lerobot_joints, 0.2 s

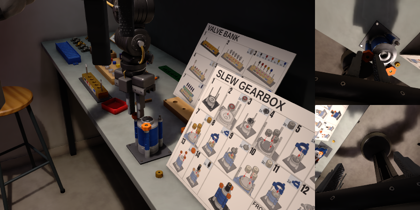R joints 141 6 -96 111 -68 47 -145, 367 -19 445, 0 0 -100, -25 -97 0, 110. L joints 105 60 -123 126 -69 -6 17, 391 388 120, 0 0 -100, 70 -72 0, 25. Torso joints 786. Camera 385 -447 567, 7 89 -46, 100 -9 -1
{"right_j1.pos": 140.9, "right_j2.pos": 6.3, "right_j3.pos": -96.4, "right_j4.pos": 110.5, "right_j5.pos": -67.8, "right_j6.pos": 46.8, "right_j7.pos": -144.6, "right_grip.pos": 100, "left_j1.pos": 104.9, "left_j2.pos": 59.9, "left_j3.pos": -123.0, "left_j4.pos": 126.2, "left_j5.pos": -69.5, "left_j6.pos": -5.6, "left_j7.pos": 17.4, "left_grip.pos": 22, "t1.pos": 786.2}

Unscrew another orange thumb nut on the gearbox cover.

{"right_j1.pos": 140.7, "right_j2.pos": 6.2, "right_j3.pos": -96.4, "right_j4.pos": 110.6, "right_j5.pos": -67.7, "right_j6.pos": 46.6, "right_j7.pos": -144.4, "right_grip.pos": 100, "left_j1.pos": 103.6, "left_j2.pos": 60.5, "left_j3.pos": -121.2, "left_j4.pos": 125.8, "left_j5.pos": -70.3, "left_j6.pos": -5.7, "left_j7.pos": 46.1, "left_grip.pos": 0, "t1.pos": 786.8}
